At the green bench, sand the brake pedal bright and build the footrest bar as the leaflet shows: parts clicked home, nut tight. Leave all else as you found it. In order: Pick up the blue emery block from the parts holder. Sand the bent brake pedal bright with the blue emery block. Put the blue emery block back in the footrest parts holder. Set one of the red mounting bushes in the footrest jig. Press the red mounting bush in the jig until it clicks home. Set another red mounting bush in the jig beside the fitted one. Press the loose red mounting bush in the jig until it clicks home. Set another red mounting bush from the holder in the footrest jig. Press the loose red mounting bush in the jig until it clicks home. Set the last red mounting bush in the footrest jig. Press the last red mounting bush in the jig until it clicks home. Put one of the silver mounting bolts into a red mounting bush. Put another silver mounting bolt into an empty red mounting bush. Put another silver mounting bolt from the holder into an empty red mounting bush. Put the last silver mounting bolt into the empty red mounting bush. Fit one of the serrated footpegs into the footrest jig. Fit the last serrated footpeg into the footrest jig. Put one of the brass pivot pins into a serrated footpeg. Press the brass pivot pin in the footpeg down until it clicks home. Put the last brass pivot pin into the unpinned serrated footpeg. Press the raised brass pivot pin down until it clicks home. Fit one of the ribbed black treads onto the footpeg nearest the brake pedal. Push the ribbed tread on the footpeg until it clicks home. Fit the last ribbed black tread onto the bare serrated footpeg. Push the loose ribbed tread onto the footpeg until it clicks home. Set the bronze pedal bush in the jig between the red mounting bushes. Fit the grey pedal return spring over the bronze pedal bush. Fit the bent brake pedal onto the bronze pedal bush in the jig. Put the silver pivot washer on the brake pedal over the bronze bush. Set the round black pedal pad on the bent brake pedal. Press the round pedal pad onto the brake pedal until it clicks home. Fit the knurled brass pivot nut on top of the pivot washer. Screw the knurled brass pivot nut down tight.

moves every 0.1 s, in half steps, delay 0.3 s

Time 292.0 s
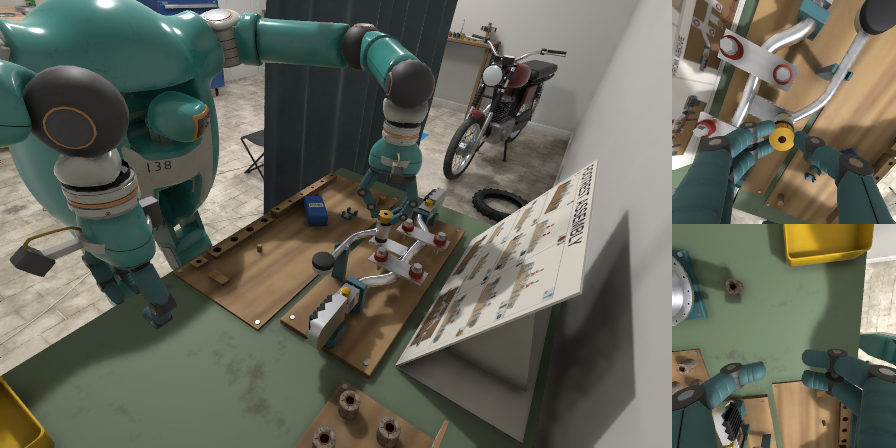C535 R447588327500600500420500560034t500474630i512525631m488525630e375522309 L528593397500600500404500529017t500518645i512483646m488483646e516535471

L498500501500616500500
L498500501500620500500e500498500
L498500499502618501500
L500500500502618501500
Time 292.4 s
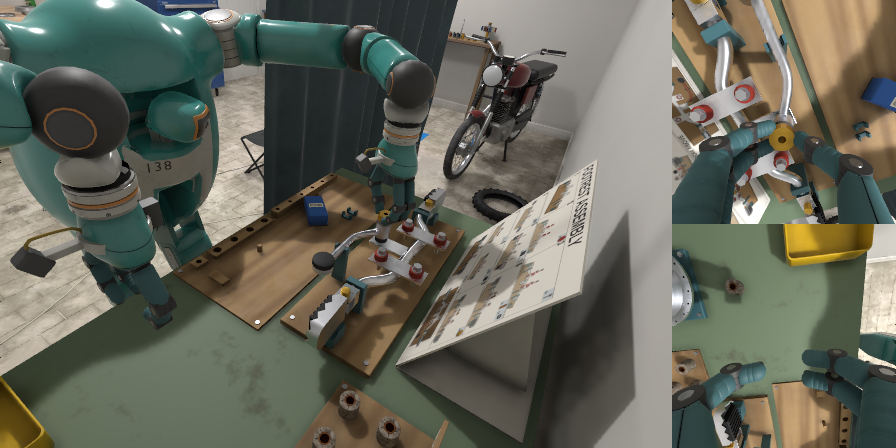C535 R447588327500600500420500560034t500474630i512525631m488525630e375522309 L528593397500600500461500592017t500518645i512483646m488483646e516536472

L499500502500618500500
L498500501500618500500e499498502
L498500499501618498500
L498500499501618498500
